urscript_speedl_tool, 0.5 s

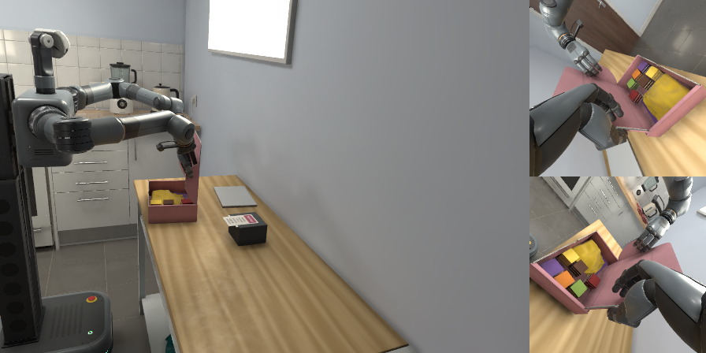R -247 468 1366, 29 95 9, -31 0 95, 29, tips 16 24 123, 25 68 124, 6 70 124, -14 68 122. L -328 469 1643, 29 95 6, -23 1 97, 24, tips 16 -27 123, 25 -66 123, 6 -68 124, -14 -66 121. Base. Camera 1478, 3 32 95, 100 -9 0

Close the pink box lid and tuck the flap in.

speedl(in_tool([-0.026, 0.002, 0.008, 0.08, 0.00, 0.22]), a=5) # right
rq_move(252) # right
set_thumb([0.000, 0.005, 0.001]) # right
set_index([0.000, -0.005, 0.001]) # right
set_middle([0.000, -0.006, 0.000]) # right
set_ring([-0.001, -0.005, -0.001]) # right
speedl(in_tool([-0.011, -0.023, 0.004, -0.12, 0.01, -0.35]), a=5) # left
rq_move(185) # left
set_thumb([-0.002, 0.021, 0.006]) # left
set_index([-0.001, -0.007, 0.003]) # left
set_middle([0.000, -0.004, 0.004]) # left
set_ring([-0.001, -0.003, 0.001]) # left
set_base([0.000, 0.000, 0.000])
